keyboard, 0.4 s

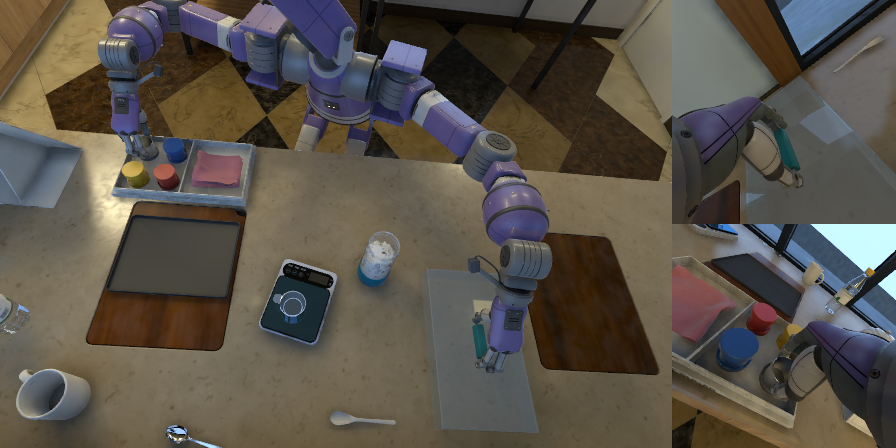R -444 802 684, 3 100 -1, -3 -1 -100, 39, tips 15 20 124, 24 72 125, 6 74 125, -10 42 56. L 379 779 179, 0 100 0, 4 0 100, 78, tips 15 0 124, 24 -93 126, 6 -93 125, -10 -41 66. Base. Camera 1697, 8 86 50, 100 -9 0

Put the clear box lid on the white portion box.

R> r3 z3 thumb -1 -17 3 index 1 10 1 middle 0 9 2 ring 0 -1 0 L> f1 x11 thumb 0 -6 0 index 0 6 0 middle 0 7 0
